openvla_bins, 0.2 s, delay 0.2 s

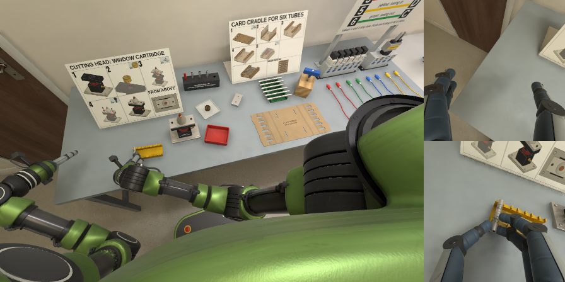R -341 81 759, -20 -35 92, 82 -57 -4, 7, tips 0 -12 144, 12 16 146, -12 8 144. L -594 90 663, -40 -9 91, 77 -57 28, 126, tips 0 75 145, 12 -74 147, -12 -74 147. Base. Camera 755, 0 -45 -89

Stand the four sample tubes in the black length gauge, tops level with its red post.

135 92 122 139 132 99 0 128 128 128 128 128 128 128 128 128 128 128 128 128 128 128 255 128 128 128 128 128 128 128 128 128 128 128 128
